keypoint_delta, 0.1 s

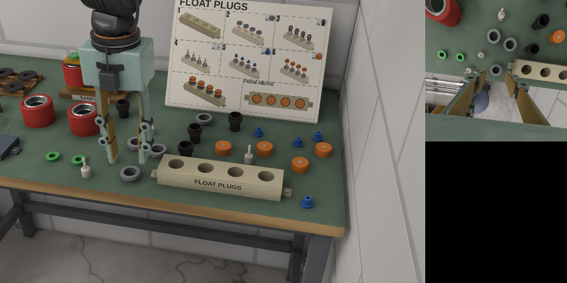R -171 578 778, 0 100 -2, 98 0 -19, 57. Base. Camera 661, 1 58 81, 100 -2 0

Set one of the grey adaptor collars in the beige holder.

R501503499500500503500501503 B500500500
